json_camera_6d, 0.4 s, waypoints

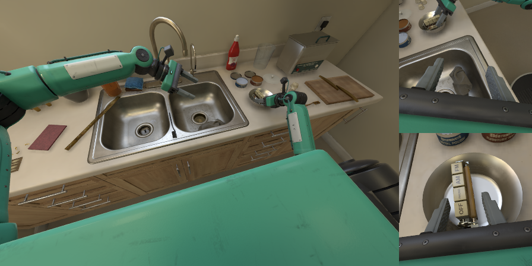R 377 -204 804, -29 -24 93, 93 -31 22, 52. L -26 -186 553, 84 29 47, -15 94 -30, 70. Camera 1504, 0 -55 -83
{"right": {"position": [0.377, -0.204, 0.804], "rotation": [-0.231, -0.921, -0.313, 0.927, -0.306, 0.216], "gripper": 0.052}, "left": {"position": [-0.026, -0.186, 0.553], "rotation": [0.527, -0.180, -0.830, -0.154, 0.941, -0.302], "gripper": 0.070}}

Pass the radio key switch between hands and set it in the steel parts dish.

{"right": {"position": [0.391, -0.217, 0.725], "rotation": [-0.232, -0.922, -0.311, 0.927, -0.306, 0.216], "gripper": 0.052}, "left": {"position": [-0.026, -0.186, 0.553], "rotation": [0.527, -0.180, -0.831, -0.155, 0.941, -0.302], "gripper": 0.070}}
